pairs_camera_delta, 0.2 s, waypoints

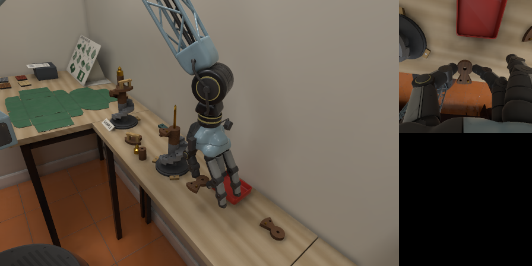R 11 126 696, -7 86 50, 71 40 -58, 32, tips 0 -30 176, 30 97 176, 0 25 178, -30 96 176. Camera 550, 9 -86 -50

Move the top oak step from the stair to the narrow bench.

position x=+3 y=+41 z=+12 rotation rx=-0.4 ry=+5.1 rz=+2.6 grip=-14 thumb thumb_x=+0 thumb_y=+7 thumb_z=-2 index index_x=+0 index_y=+0 index_z=+0 middle middle_x=+0 middle_y=-12 middle_z=-4 ring ring_x=+0 ring_y=+0 ring_z=+0
